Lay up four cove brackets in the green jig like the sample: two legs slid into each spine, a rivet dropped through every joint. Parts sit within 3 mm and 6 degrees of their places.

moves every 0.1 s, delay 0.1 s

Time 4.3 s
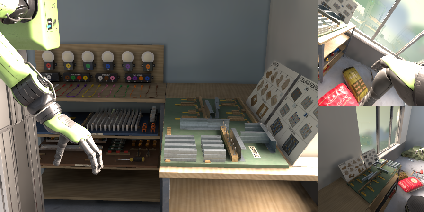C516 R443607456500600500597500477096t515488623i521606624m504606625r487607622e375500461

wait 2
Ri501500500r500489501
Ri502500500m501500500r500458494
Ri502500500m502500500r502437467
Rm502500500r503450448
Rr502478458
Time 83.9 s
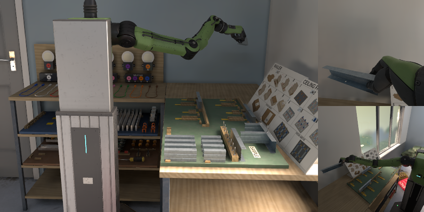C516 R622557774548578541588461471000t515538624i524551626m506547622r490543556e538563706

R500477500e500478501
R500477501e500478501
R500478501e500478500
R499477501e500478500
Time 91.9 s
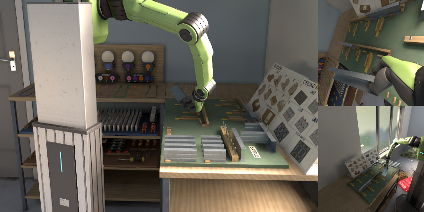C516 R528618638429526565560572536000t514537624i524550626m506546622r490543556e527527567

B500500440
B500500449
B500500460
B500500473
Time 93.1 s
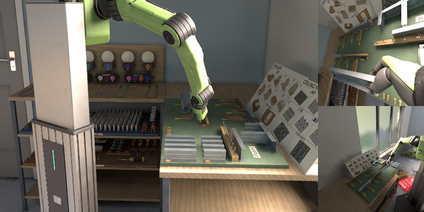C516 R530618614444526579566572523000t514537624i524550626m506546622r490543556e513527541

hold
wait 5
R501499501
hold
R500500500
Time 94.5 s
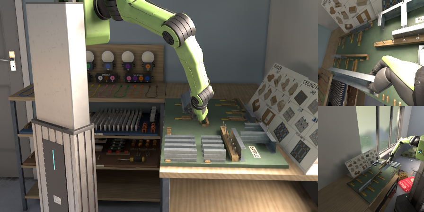C516 R531619614445528579568570522000t514537624i524550626m506546622r490543556e513528541

R504515496499501484500
R504518495497501483500
R503519495496501483500
R502520496496500483500
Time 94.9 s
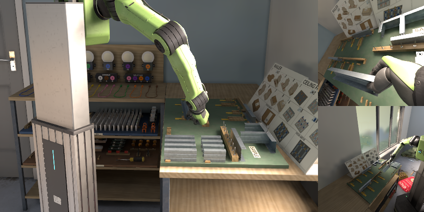C516 R533626612454543578582553520000t514537624i524550626m506546622r490543556e506534538

R501520496495500484500
R500517497495500488500
R499513498496501491500
R499511499498501494500
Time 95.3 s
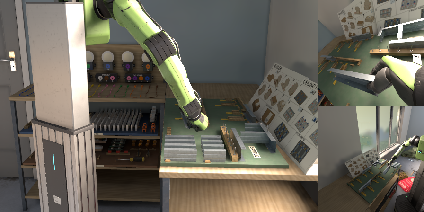C516 R534634610464557574592536517000t514537624i524550626m506546621r490543556e498542537

R499510499499502495500
R500510500499502496500
R500510500500503497500
R499510500500503497500
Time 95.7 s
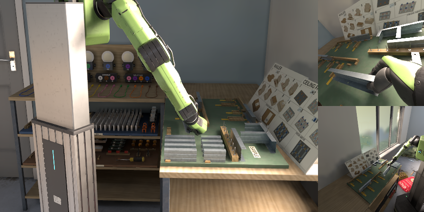C516 R534639610470561574594530513000t514537624i524550626m506546621r490543556e493547537

R499510500501502497500
R499506500
hold
hold
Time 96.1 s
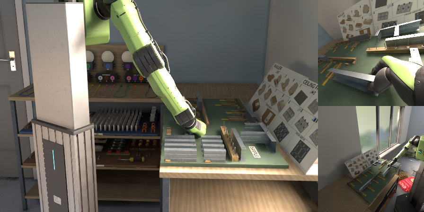C516 R533642610474561575596527511000t514537624i524550626m506546621r490543556e488553538

hold
Rt498513496i499497499m499492495
R500499500t501500500i500501500m500499500
Rt500499500i500502500m500502500
R500498500t500498499i500503500m500503500
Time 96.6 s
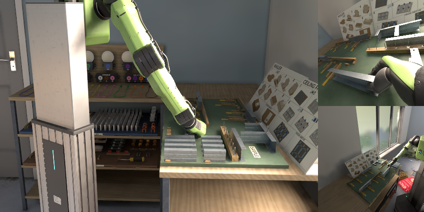C516 R534642610474561575596527511000t514536625i524550626m506546622r490543556e488552538

R500498500499500501500t499498499i500505500m500504500
Rt500494499i500514500m501510501r500499502
R500499501t500489500i502521500m501515503r500499505
R501499500t501492501i501515499m500513503r500499505
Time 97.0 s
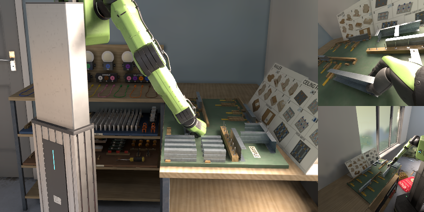C516 R534642610473561575595528511006t514532624i523553627m506552622r490543556e489551538

R504498500t501499500i500508498m500508502r500499505
R507498500i499500500m500504501r500499505
R508498500r500499504
R509498500500500499500t500501500r500499503
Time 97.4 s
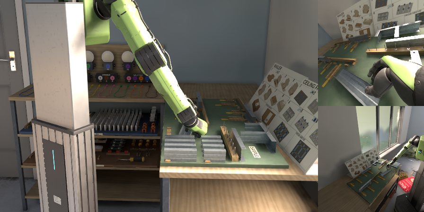C516 R535641610474561575595528511025t515526624i523568625m506565625r490541563e490551538

R510498500i500499500
R510498500501501499500
R510499500
R509498500500501499500
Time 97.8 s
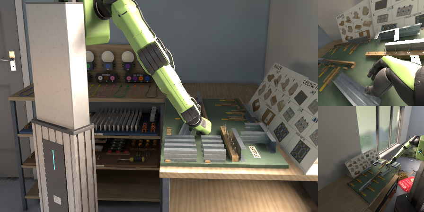C516 R539640609475561575596527511024t515527624i523567625m507566625r490540566e492551539

R509495500499500500500
R508491500500499501500
R506486500500497503500
R504481500500495505500
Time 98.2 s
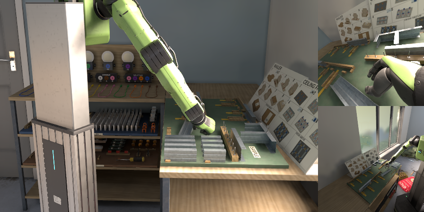C516 R543638609474561575596527511024t515527624i523567625m507566625r490540566e495549539

R503476501501492508500
R502474501503490509500
R501478500504491508500
R501484500504494506500
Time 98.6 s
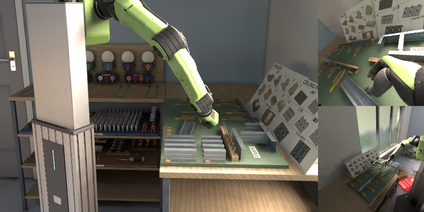C516 R544628609460556572591536522024t515527624i523567625m507566625r490540566e506537540

R500491500502497503500
R499497500501499501500
hold
R500500500
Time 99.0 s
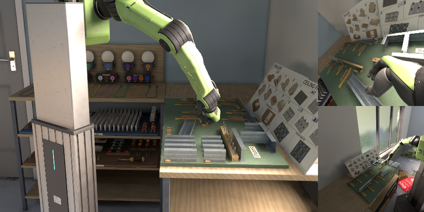C516 R544624609453551572587540528024t515527624i523567625m507566625r490540566e510533541

hold
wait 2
R498501503500498496500t500498500i500501500m500502500
R495504508500497492500
R492506513500496488500
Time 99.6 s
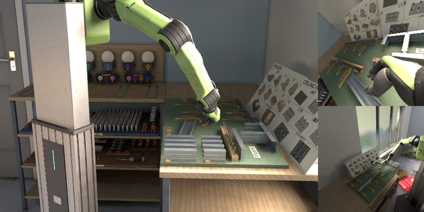C516 R544624610453552571588538529025t515527624i523567625m507566625r490540566e510534541

R489507517499495485500
R488508520499494483500
R487507522498495483500
R487507523497496484500
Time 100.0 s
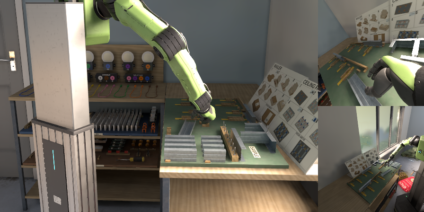C516 R540627616460562568591520536028t515525624i523568625m507568625r490540566e504540540

R487507524497497484500
R487507524497498485500
R487507525497499486500
R487506527496500487500
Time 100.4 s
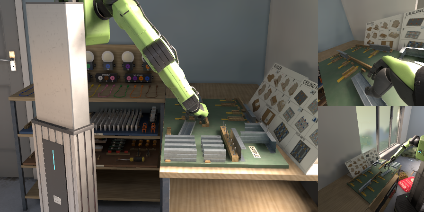C516 R535631627473573563592500539028t515525624i523568625m507568625r490540566e495550540

R486506528496501489500
R485506528496501490500
R485505529495501491500
R486504529494501492500
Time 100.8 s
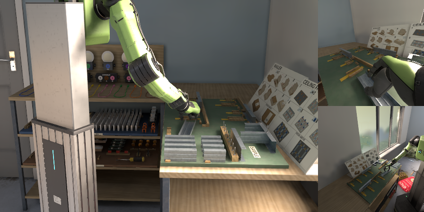C516 R530634638488580559591486539028t515525624i523568625m507568625r490540566e483564545

R485503530493500493500
R485502530493499493500
R485501529493498494500
R487500523494498496500
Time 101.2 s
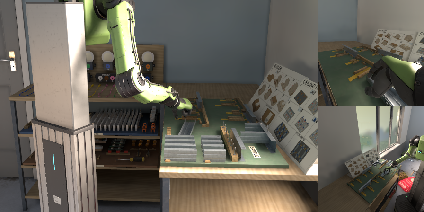C516 R524636651497586550589480540028t515525624i523568625m507568625r490540566e470576556

R491499516496498498500
R495499508
hold
hold
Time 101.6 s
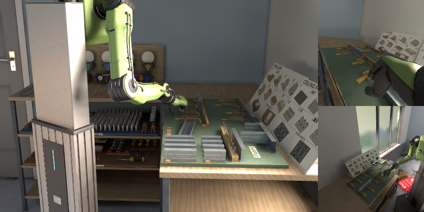C516 R521636659499590545587479544028t515525624i523568625m507568625r490540566e464582564

hold
hold
hold
B500500507
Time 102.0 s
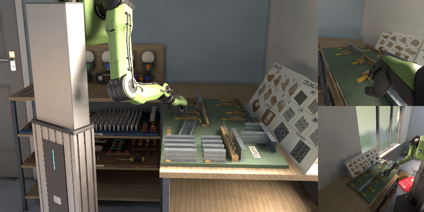C516 R521636659499589545588479544028t515525624i523568625m507568625r490540566e464582564

B500500519
R500500501 B500500534
B500500546
R499500502 B500500557
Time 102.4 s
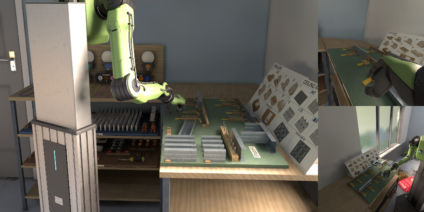C516 R517636666496589545584479550028t515525624i523568625m507568625r490540566e466582566

B500500565
B500500572
B500500574
B500500575
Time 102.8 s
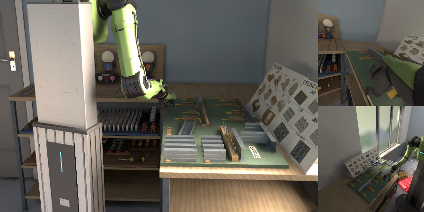C516 R505636686487589543573479565028t515525624i523568625m507568625r490540566e474582577

R499500501500499499500 B500500573
B500500568
R500500500500500500500 B500500560
B500500551
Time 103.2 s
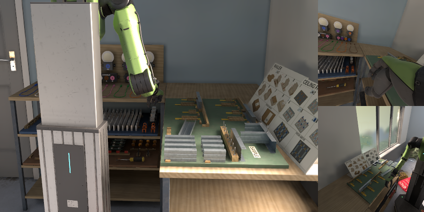C516 R489636702480590540558478578028t515525624i523568625m507568625r490540566e481582591

R501499499 B500500540
B500500527
B500500513
R501500499 B505500503
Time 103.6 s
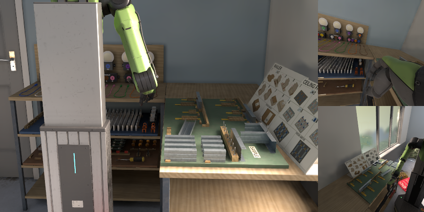C516 R478636711475590537548479585028t515525624i523568625m507568625r490540566e484582600

B516500499
B530500499
B543500500
B553500501
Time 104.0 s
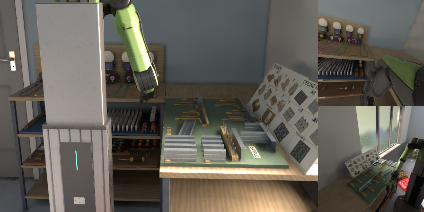C516 R478635719475589537548478585028t515525624i523568625m507568625r490540566e484582607

B559500501
B561500501
B559500501
B553500501
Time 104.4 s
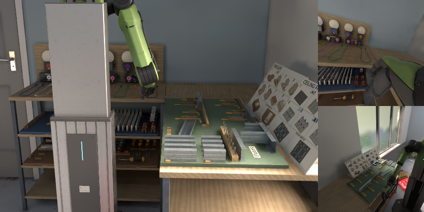C516 R479636745474590537547479585028t515525624i523568625m507568625r490540566e485582631

B544500501
B532500501
B518500500
B505500498
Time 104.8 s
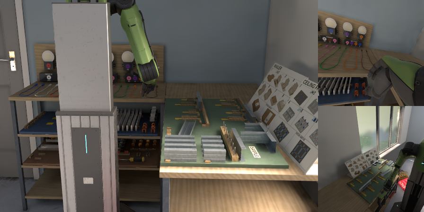C516 R479636763474590536547479586028t515525624i523568625m507568625r490540566e486582651

B500500493
B499500486
B500500477
B500500469
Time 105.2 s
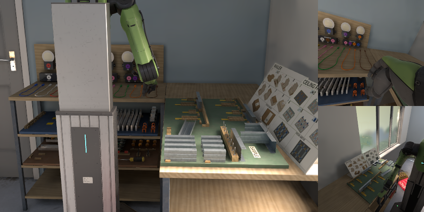C516 R482635761475589537550479584028t515525624i523568625m507568625r490540566e485582651

B500500461
R501500499 B500500455
B500500448
R500500499 B500500442
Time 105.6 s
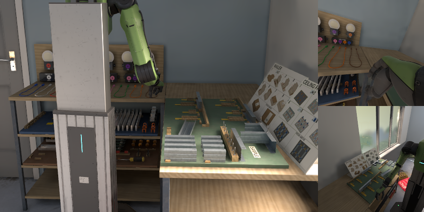C516 R493636752480590540559479578028t515525624i523568625m507568625r490540566e483582644

B500500436
R500500500 B500500431
B500500427
B500500424
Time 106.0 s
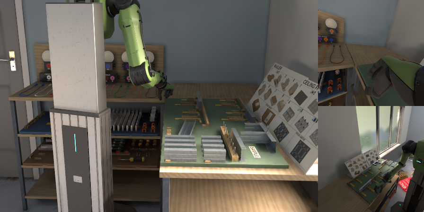C516 R508636735488590543573479564028t515525624i523568625m507568625r490540566e478582631

B500500421
B500500419
B500500417
B500500416
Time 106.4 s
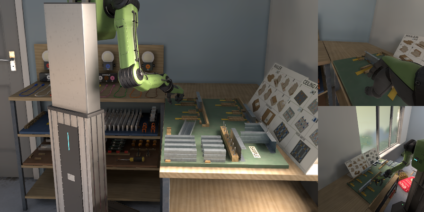C516 R522636711499590545587479545028t515525624i523568625m507568625r490540566e468582617

B500500417
B500500418
B500500420
B500500422
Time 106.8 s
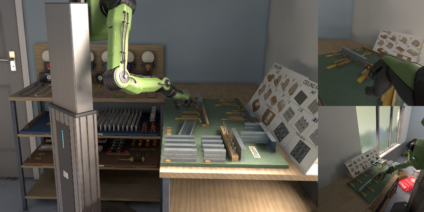C516 R530636684510589544595479522028t515525624i523568625m507568625r490540566e454582606

B500500425
B500500430
B500500435
B500500441
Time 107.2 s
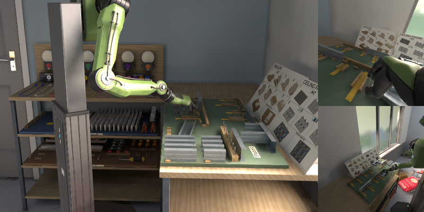C516 R531636658519589540598479501028t515525624i523568625m507568625r490540566e439582599

B500500446
B500500452
B500500460
B500500468
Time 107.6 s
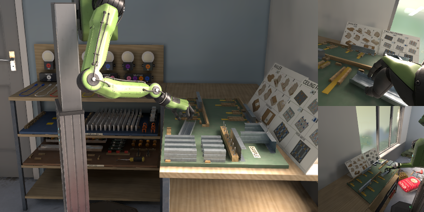C516 R528636640525589537597479485028t515525624i523568625m507568625r490540566e428582596

R501500501 B500500475
B500500483
R500500502 B500500491
hold
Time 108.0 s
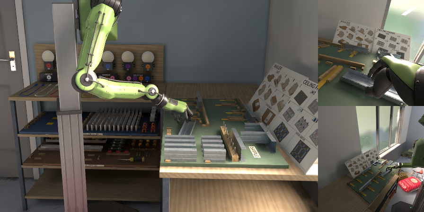C516 R526636633528589535595479479028t515525624i523568625m507568625r490540566e422582595

hold
hold
hold
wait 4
R500505497501500499500
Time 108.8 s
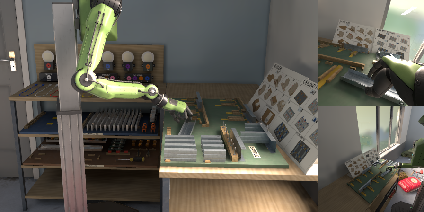C516 R526636633528590535595479479028t515525624i523568625m507568625r490540566e422582596

R500511495502500497500
R499514496502500498500
R499513498
R500510500
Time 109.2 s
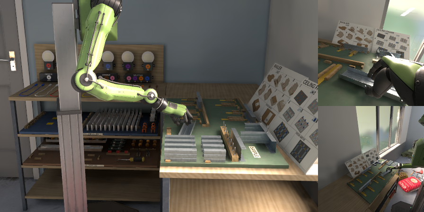C516 R526640632530588537595477478028t515525624i523568625m507568625r490540566e422582596

R501508501
hold
R500502500
hold
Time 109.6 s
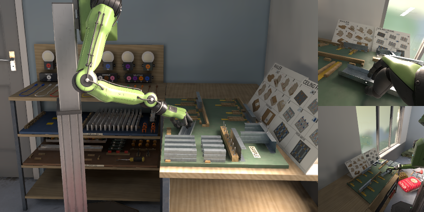C516 R526643632530588537595477478027t515526624i523568625m507568625r490540566e422583597

Rt499499501
Rt499502501i500496500m500496500
Rt499503500i500495500m500495500
R501503500t499505500i500495500m500495500
Rt499505500i500495500m500495500
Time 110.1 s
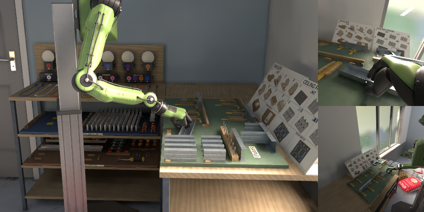C516 R526643632530588537595477478020t516529624i523564626m507564625r490540566e422583597

Ri500495500m500495500
Rt499504500i500494500m500495500
R501501500t499504500i500494500m500495500
Rt499504500i500494500m500495500
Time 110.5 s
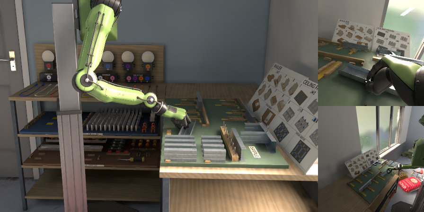C516 R526643632530588537595477478009t516534624i523558626m507558625r490540566e422583597

Rt499504500i500494500m500495500
Rt499504500m500495500
Rt499505500m500495500
Rt500505498i499495498m499497498
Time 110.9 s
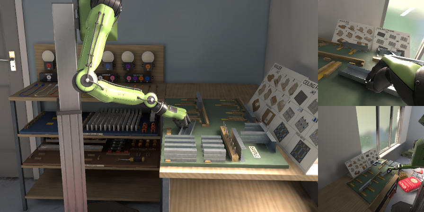C516 R526643632530588537595476478000t515538625i524553626m507554626r490540566e422583597

R499502500500500500500t502514494i498491496m499494496r500500498
Rt503523489i497486494m499491494r500500497
R500502500t503524489i496486494
Rr500500497
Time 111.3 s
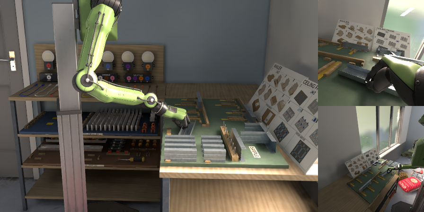C516 R526643632530588537595476478000t516540624i526551626m507551623r490540563e422583597

Ri495486494r500500497
hold
Rr500500497
hold
hold
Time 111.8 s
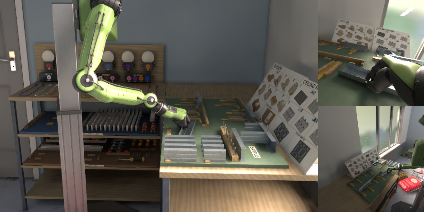C516 R526643632530588537595476478000t516540624i526551626m507551623r490540560e423583597

Ri494485493m498493497r500501498
hold
hold
Rr500501499
